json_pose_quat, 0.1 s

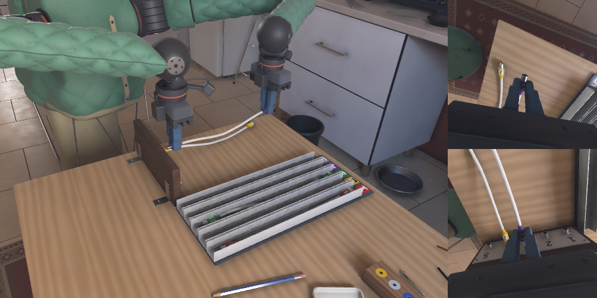R 679 -110 81, 0 0 -100, 98 -22 0, 11. L 704 196 82, 0 0 -100, 100 -6 0, 11. Camera 1295 -545 565, -60 58 -55, 69 73 2
{"right": {"position": [0.679, -0.110, 0.081], "rotation": [0.001, 0.782, 0.624, -0.001], "gripper": 0.011}, "left": {"position": [0.704, 0.196, 0.082], "rotation": [0.001, 0.729, 0.684, -0.001], "gripper": 0.011}}

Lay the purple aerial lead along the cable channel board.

{"right": {"position": [0.679, -0.110, 0.089], "rotation": [0.001, 0.782, 0.624, -0.002], "gripper": 0.000}, "left": {"position": [0.704, 0.196, 0.090], "rotation": [0.000, 0.735, 0.678, -0.002], "gripper": 0.000}}
